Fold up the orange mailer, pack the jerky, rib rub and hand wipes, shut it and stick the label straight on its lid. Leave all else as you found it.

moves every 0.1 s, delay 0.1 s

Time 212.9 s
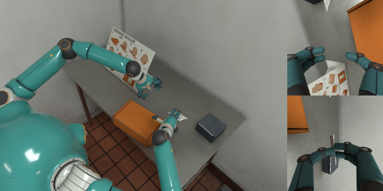C548 R545700396538545581532412533000t500492629i512505630m488506630e528689275 L518691427542588522422547458048t500533629i512468631m488468631e422626432

R491500522500497500500 L488500519500497500500 B495491487
R490500525500497500500 L486500522500497500500 B494490486
R488500528500497500500 L484501525500497500500 B493489484
R487500530500497501500 L483501527500497501500e484496512 B493488483
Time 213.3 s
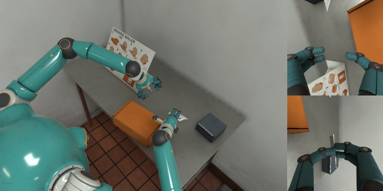C548 R545700396538544581532411534000t500492629i512505630m488506630e529693276 L518690426542588522423547458048t500533629i512468631m488468631e422626433

R487500531500497500500 L483500527500496501500 B493487482
R487500532500496500500 L483499528500496500500 B492486481
R486501533500496500500 L481501530500496500500 B492486481
R485500533500496500500 L480500530500496500500 B492486481
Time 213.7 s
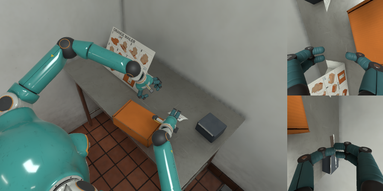C548 R545700395538545581533412534000t500492629i512505630m488506630e529697277 L518691426541588522422547458048t500533629i512468631m488468631e422625431

R485500534500496500500 L481500530500496500500 B492486480
R486500534500496500500 L482500530500496500500e481498512 B492486480
R486500532500496500500 L482500528500497500500e481497511 B493487481
R486500531500496500500 L482500528500497500500 B493487482
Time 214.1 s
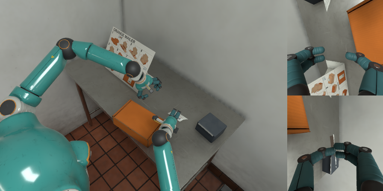C548 R545700396538545581532412534000t500492629i512505630m488506630e528698278 L518690426542588522423547458048t500533629i512468631m488468631e421624430

R487500530500497500500 L483501527500496500500 B493488483
R488500529500497500500 L485500525500496500500 B493488483
R489499526501497500500e499497522 L486499522500497500500 B494489485
R490500523501497500500 L487500520500498500500 B494490486
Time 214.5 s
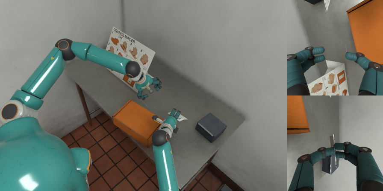C548 R545700395538545581532412534000t500492629i512505630m488506630e526698277 L518690426542588522423547458048t500533629i512468631m488468631e421625428

R492500520500498500500 L489500518500498500500 B495492488
R493500517500498500500 L491500516500498500500 B496493490
R494500514 L493500513500498501500 B497494492
R496501510500499500500 L495501510e496498501 B498496494
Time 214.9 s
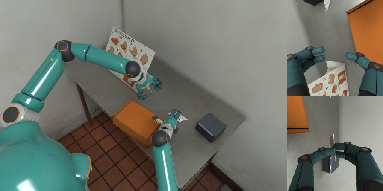C548 R545700395538544581532411533000t500492629i512505630m488506630e525697277 L518690426542588522422547459048t500533629i512468631m488468631e421626426

R497500506 L497500506500499500500 B498498496
R499500503 L498500503
hold
R500500501
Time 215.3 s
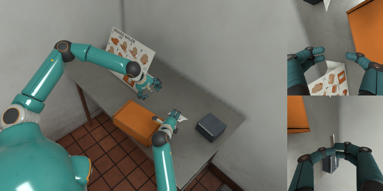C548 R544700395539544581533411533000t500492629i512505630m488506630e524697277 L518691426542588522422547458048t500533629i512468631m488468631e421625426

hold
hold
hold
R489500502500499500500
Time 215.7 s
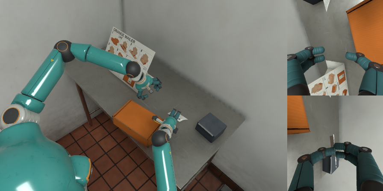C548 R544700395539544581532411533000t500492629i512505630m488506630e524697277 L518691426542588522422547458048t500533629i512468631m488468631e421625426

R476500504500498500500
R461500506500497500500
R450499508500496500500
R447500508500495500500
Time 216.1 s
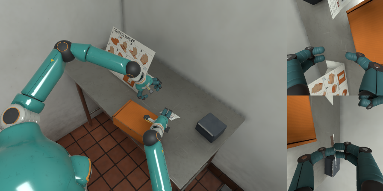C548 R529700398535544583531411534000t500492629i512505630m488506630e521701281 L518691426542588522422547458048t500533629i512468631m488468631e421625426

R446500508499495500500
R448500509499496501500e489505520
R452501510500496501500e489505521 L500501500
R464507511e488507518 L500506500500499500500
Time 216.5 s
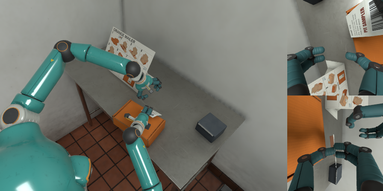C548 R506700401529545585529412537000t500492629i512505630m488506630e516704289 L518690426542588522422547458048t500533629i512468631m488468631e421625426

R477513513500499500500 L501513499
R486514512 L502520498500498500500
R490515508 L502528498500497500500
R494513503t500505498i500492495 L503530498500496500500
